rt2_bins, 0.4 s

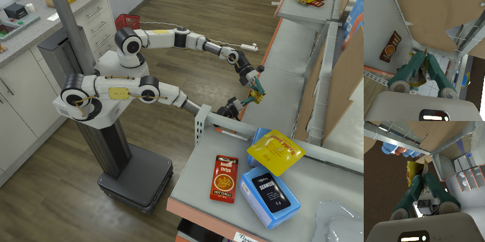R 670 189 172, 61 76 23, -16 41 -90, 1. L 695 217 199, 78 -51 -37, 23 -32 92, 1. Camera 743 -625 961, -30 56 -77, 90 43 -4

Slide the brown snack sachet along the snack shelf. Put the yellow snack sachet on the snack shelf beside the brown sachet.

0 128 128 128 128 128 128 255 124 131 115 126 130 129 255
